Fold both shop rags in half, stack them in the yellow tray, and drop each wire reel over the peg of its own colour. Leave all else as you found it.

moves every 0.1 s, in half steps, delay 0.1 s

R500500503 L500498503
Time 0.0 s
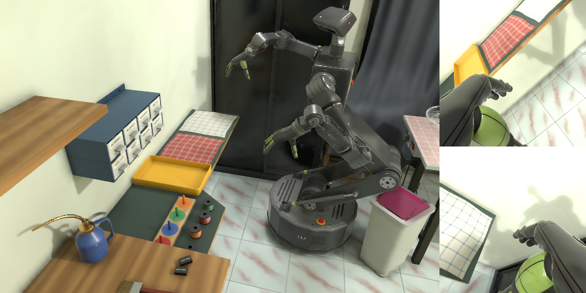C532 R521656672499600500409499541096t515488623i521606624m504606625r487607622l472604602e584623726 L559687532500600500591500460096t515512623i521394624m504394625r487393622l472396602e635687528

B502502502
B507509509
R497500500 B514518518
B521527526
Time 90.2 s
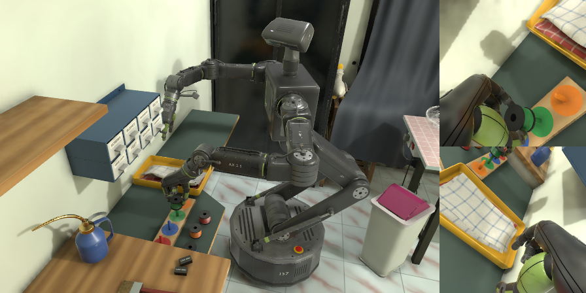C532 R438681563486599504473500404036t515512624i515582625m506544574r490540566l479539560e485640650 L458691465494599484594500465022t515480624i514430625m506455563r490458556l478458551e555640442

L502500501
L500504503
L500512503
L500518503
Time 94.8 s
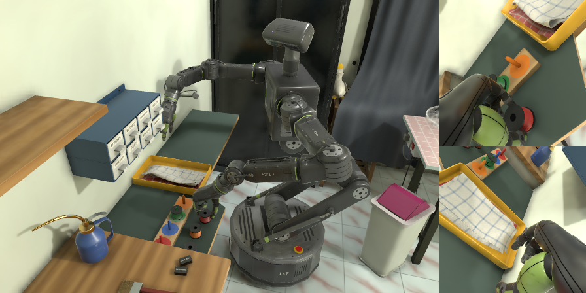C532 R438681562486599504473501404036t515512624i515582625m506544574r490540566l479539560e485640650 L483704462494598484594500465022t515480624i515430625m507457570r490460561l479460556e578636443

L500424500t501485497m500500497r500500497l500500498
L485430487
L467448471500504500500m500500497r500499498l500499498
L451472459500508500500
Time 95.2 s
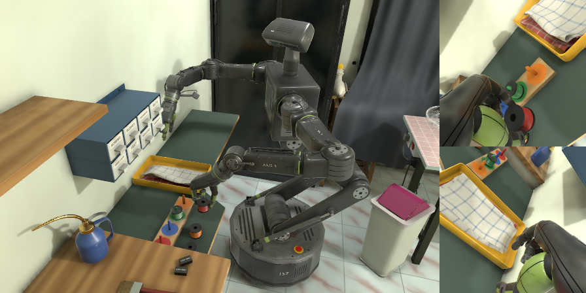C532 R439681563486599504473500404036t515512624i515582625m506544574r490540566l479539560e485640650 L480690460494598484593500464022t515479624i515430625m507457566r491460558l479460553e580636443

L442490450498510499500
L439500448498510499500m500499498r499499499l500499499
L439500448499510502500
L440498446499510502500
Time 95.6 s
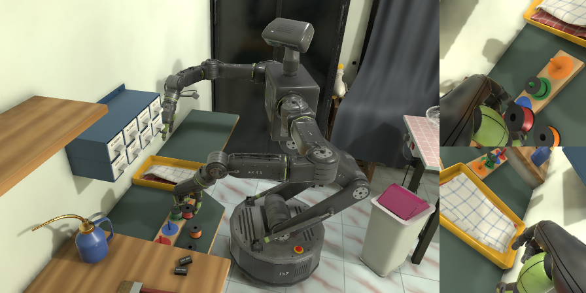C532 R438681562486599504473501404036t515512624i515582625m506544574r490540566l479539560e485640650 L468688449493599484590499457022t515479624i515430625m507456563r490459557l478459552e568637442

L440498446499510502500m500499500r500499499
L440500446499510502500
L443502449500510500500
L458506462
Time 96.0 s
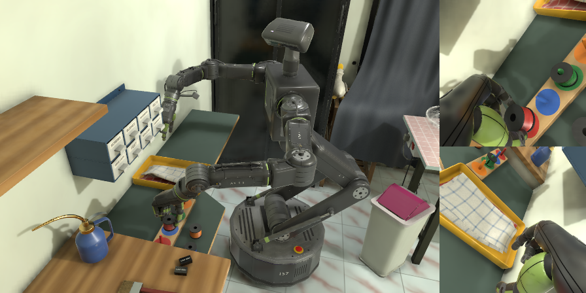C532 R438681562486599504473500404036t515512624i515582625m506544574r490540566l479539560e485640650 L454689437492599485587500450022t515479624i515430625m507455563r490458556l478458551e553640443

L474510478
L490506490e485498504
hold
hold
